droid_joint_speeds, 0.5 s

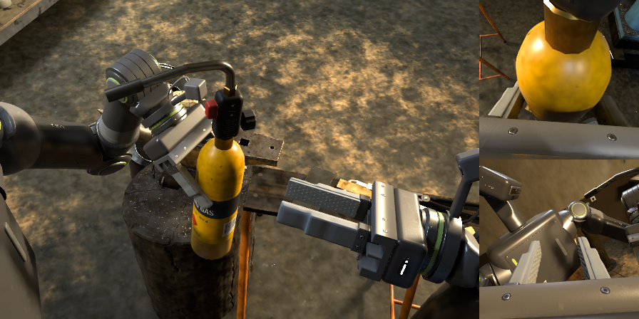R joints 61 12 82 140 -107 -9, 444 -69 724, -78 62 7, 54 73 -43, 44. L joints 29 29 142 68 -104 -168, 432 140 506, 41 -63 -66, -78 -61 10, 73. Torso joints 727. Camera 285 -322 1127, 24 61 -76, 94 -35 1

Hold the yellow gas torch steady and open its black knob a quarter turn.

[0.00, 0.00, 0.00, 0.00, 0.00, 0.00, 0.60, -0.36, 0.01, 0.00, -0.67, 0.14, 0.06, 0.43, 0.000]
